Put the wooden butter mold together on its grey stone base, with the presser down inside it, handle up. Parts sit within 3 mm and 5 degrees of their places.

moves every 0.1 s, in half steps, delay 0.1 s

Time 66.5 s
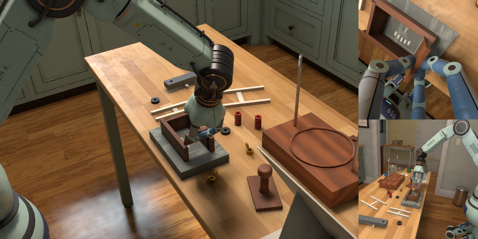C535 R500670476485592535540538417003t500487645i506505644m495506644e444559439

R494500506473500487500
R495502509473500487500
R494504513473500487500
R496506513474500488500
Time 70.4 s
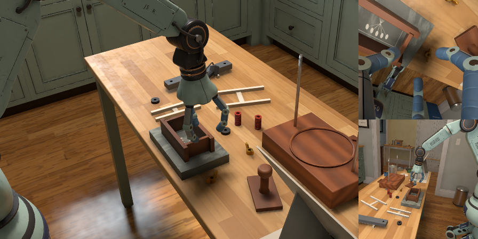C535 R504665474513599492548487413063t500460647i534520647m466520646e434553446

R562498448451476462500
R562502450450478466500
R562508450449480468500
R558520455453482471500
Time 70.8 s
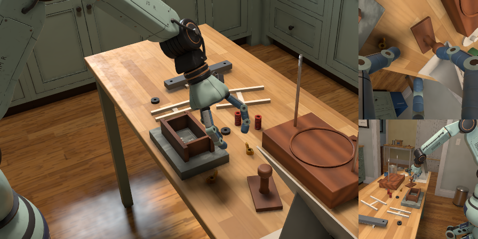C535 R516663463538586467553451431064t500460647i534520647m465520646e436555450

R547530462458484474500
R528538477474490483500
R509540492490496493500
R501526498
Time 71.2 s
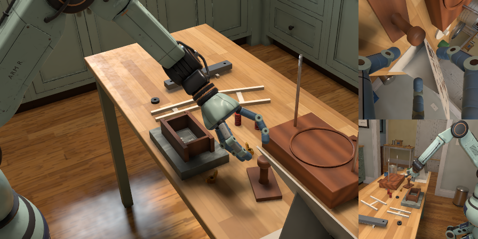C535 R529668453558563448547422458064t500460647i534520647m465520646e444564455

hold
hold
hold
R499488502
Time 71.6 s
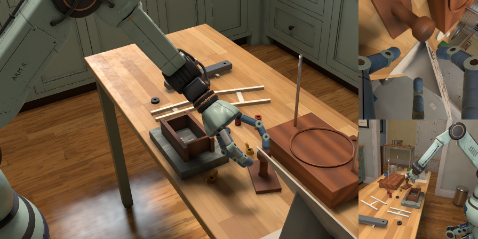C535 R529671453559562448546421459064t500460647i534520647m465520646e445566456

R498474506500496500500
R499470523500484500500
R500476542500472500500
R500494548500466500500
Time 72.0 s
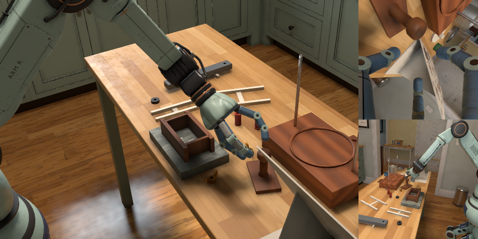C535 R529667457563561453549421463064t500460647i534520647m465520646e443563455

R499512544500470500500
R500524527500482500500
R501526509
R500516500
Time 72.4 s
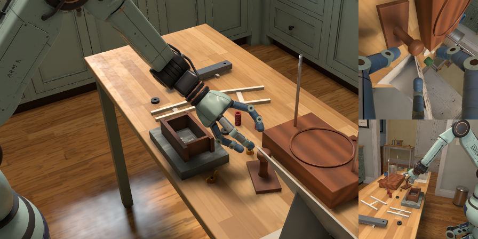C535 R529669465571561464555421473064t500460647i534520647m465520646e441562456

hold
R500500500
hold
hold
hold
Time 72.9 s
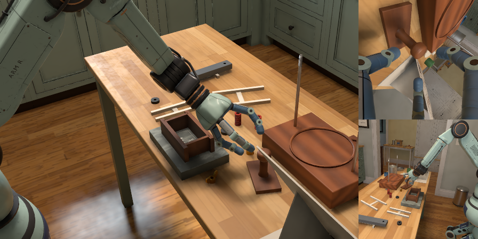C535 R529671465571561465555421473064t500460647i534520647m465520646e442563457

R508508494t500506500i495497500m504498500
R518516489
R527524487t500506500m504498500
R531528487i496498500m504498500
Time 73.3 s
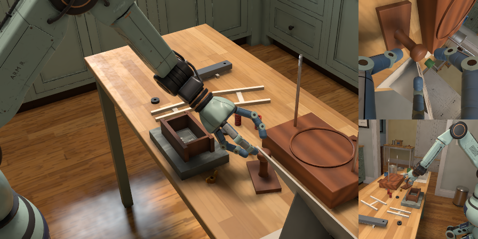C535 R532673463571561464555421473055t500466647i531517647m468518646e444565457

R527524487t500504499i496498499m503498499
R520516489t500509497i489494496m510494497
R510508495t500500499i499500500m501499500
Rt500497501i502501501
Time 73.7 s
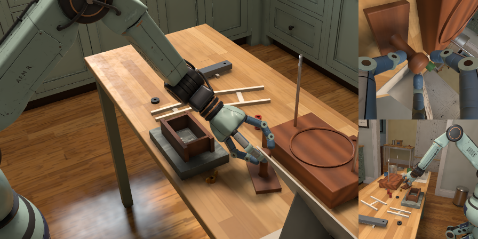C535 R537677461570561464555421472040t500473645i523513645m475514645e448569457

Rm497502502
hold
Rt500506500i495497500m504498500
Rt500512500i490494500m510494500
Rt500512500i490494500m510494500
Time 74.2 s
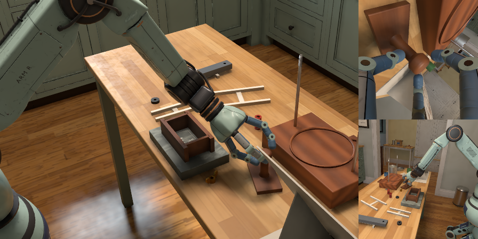C535 R537678461571561465555421473045t500470647i526515646m473516647e449569457

Rt500511500m510494500
Rt500504497i494496496m506497496
Rt500508495i486492492m513492492
R500498500t500512492i480489488m519489488
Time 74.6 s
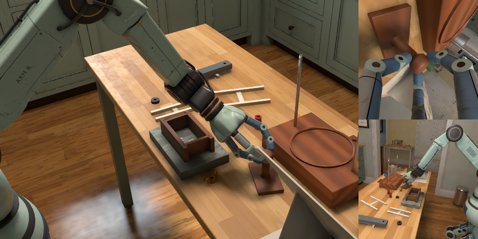C535 R537677461571561465555421473029t500480647i520512647m480512648e449569457

R500484500m519490490
R500464500t500513494m519491490
R499436502i481491490
R494414505502498501500t500514493i479490488m521491488
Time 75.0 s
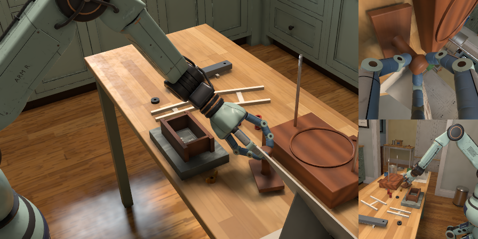C535 R537674461571561465555421473027t500480645i519510646m480510646e447567456

R476404518501494503500t500516492i477488487m524490487
R455406532501490504500t500517491i475488485m525489485
R431428548501486509500m525489486
R417454560501482511500
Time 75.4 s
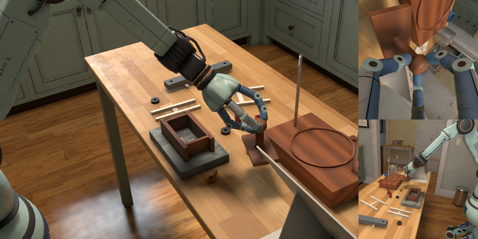C535 R532654465571563468557422474027t500480645i519510645m480510645e435555450

R408474566501478509500
R403486569501478509500
R401494570501478511500
R403502569503478509500
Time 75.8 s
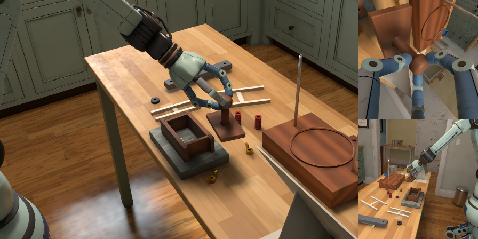C535 R512647479571568480566426483026t500480645i519510645m480510645e421547447

R415512559503480509500
R428522549502482507500
R458530529501490504500
R484534512
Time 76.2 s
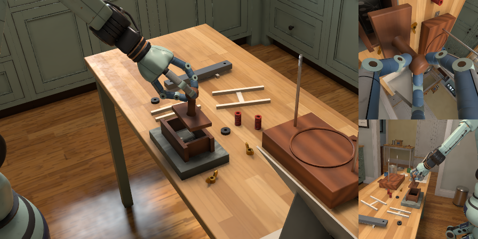C535 R494649492569572492571430492026t500480645i519510645m481510645e414544447

R499522502
R500508500t500516492i474489485m525490486
hold
hold
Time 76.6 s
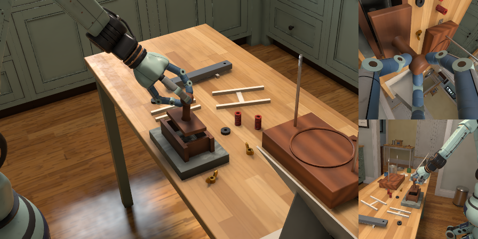C535 R492654493568573492572431493026t500480645i519510645m481510645e416545449

R499502502500500506500
R498506506501502511500
R499508504
R499508502501500503500
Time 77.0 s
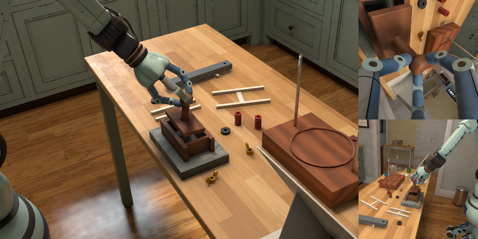C535 R491655494565575492575434493026t500480645i519510645m481511645e416545449

R500512500
R500514500m526491486
R504510499
R508508496499500496500
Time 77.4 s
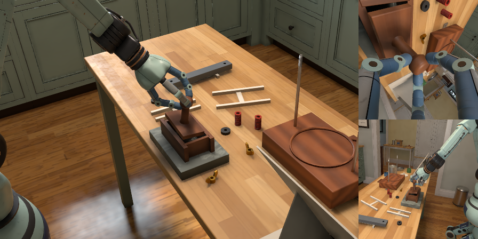C535 R491657494565576493576435492026t500480645i519510645m481511645e417546450

R499508496498500487500
R490510499497502482500
R485510502498502480500
R487510502499500483500
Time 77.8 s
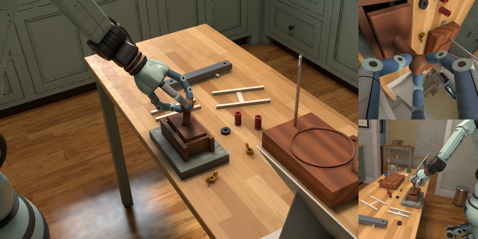C535 R491659494570571492570429492026t500480645i519510645m481511645e418547453

R491508501499500489500
R496508501t500515493i473489484m526491485
R497508501
R498508499
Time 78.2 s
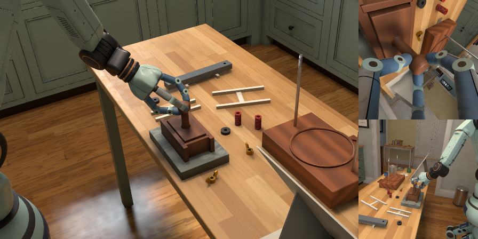C535 R489661494576565491564424493026t500480645i519510645m481511645e419549457

R498506499
hold
hold
hold
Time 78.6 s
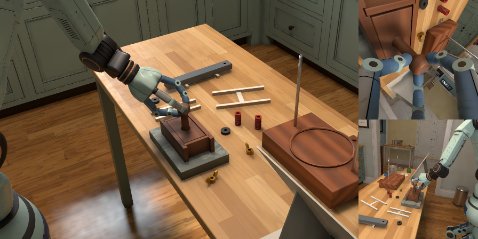C535 R489662494576565491564424493026t500480645i519510645m481511645e420549457

R500502500502498501500
R498506499
R498512499
R499518502
R500522500
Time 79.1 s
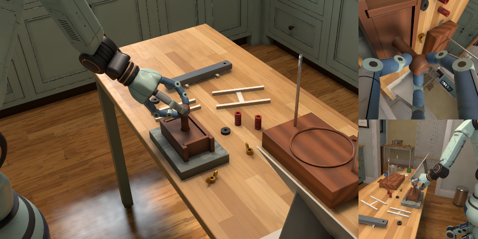C535 R489663494576565492564424493026t500481645i519510645m481511645e420550458

R500524500
R500524500
R500522500
R500518500t500514494i473490484m527490485
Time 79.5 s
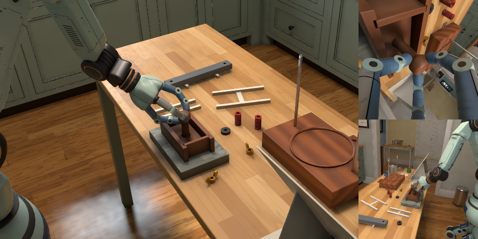C535 R489669494576565492564424493026t500481645i519510645m481511645e423553461

R498512499
R498506499
hold
R500502500
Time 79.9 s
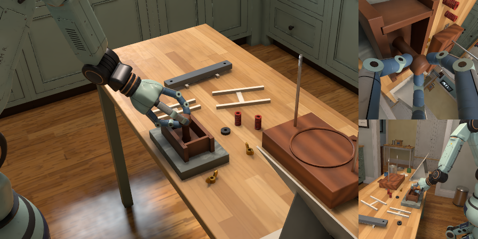C535 R489671494576565492564424493026t500482645i519512646m481512645e424554463

hold
Rt500509496i479491489m520492490
R500498500t500503498i492497497m507497497
R499496497t500499500i501500500m499500500
R499494497t500497500i502502500m498502500
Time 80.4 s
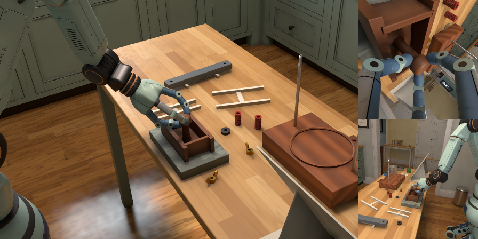C535 R489671494576565492564424493027t500481645i520512646m480512646e424554463

R498494499t500496500i504503500m497503500
R496492501t500492500i505503500m495503500
R491490501t500492501m496501501
R485486502t500495501
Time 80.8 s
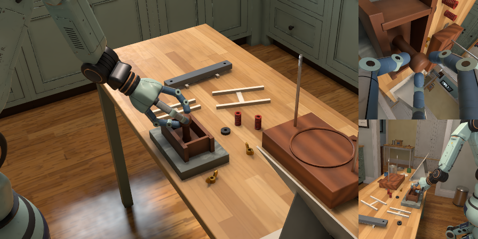C535 R489670494576565492564424493037t500476645i524514646m477515646e423553462

R478478504
R465462504
R455448505
R450430506
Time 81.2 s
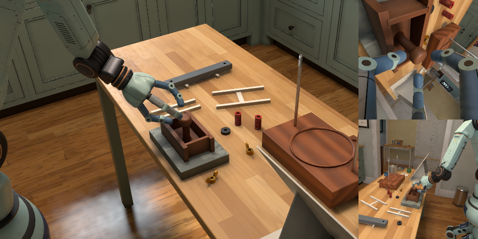C535 R483664495576565492564424493044t500471646i526515646m474515647e418549459

R448418505
R450414506
R456422505
R476454503
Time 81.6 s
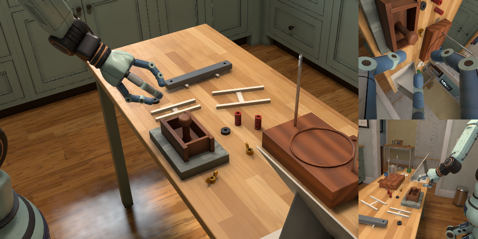C535 R472648496576565493564424493044t500471646i526515646m474515647e408542446

R493484502
hold
R502500501
hold
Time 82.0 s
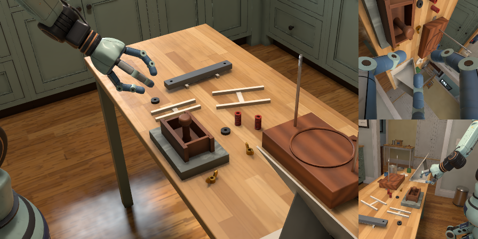C535 R469642496576565492565424493044t500471646i526515646m474515647e405540442

hold
hold
hold
hold
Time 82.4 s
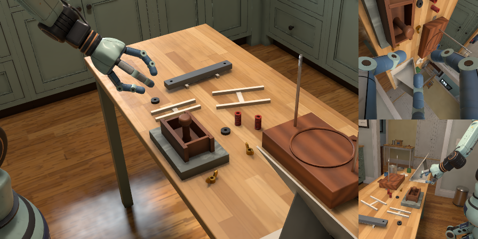C535 R469642496576565492565424493044t500471646i526515646m474515647e405540442

hold
hold
hold
hold
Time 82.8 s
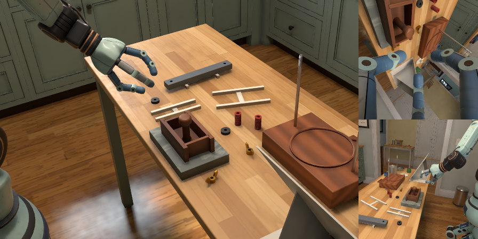C535 R469642496576565492565424493044t500471646i526515646m474515647e405540442

done
